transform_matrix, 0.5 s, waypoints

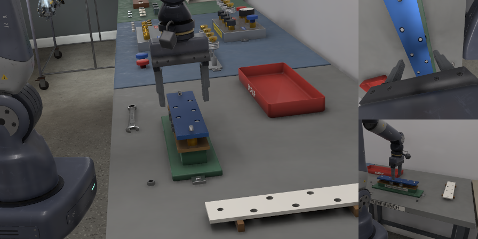R 402 69 100, 0 1 -100, -96 -27 -1, 76. Base. Camera 620 -1034 454, -19 92 -34, 98 17 -9
matrix: 0.267 -0.964 0.003 0.402 -0.964 -0.267 0.010 0.069 -0.009 -0.006 -1.000 0.100; gripper: 0.076
base: 0.000 0.000 0.000

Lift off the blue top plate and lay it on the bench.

matrix: 0.266 -0.964 0.005 0.404 -0.964 -0.266 0.003 0.062 -0.002 -0.005 -1.000 0.079
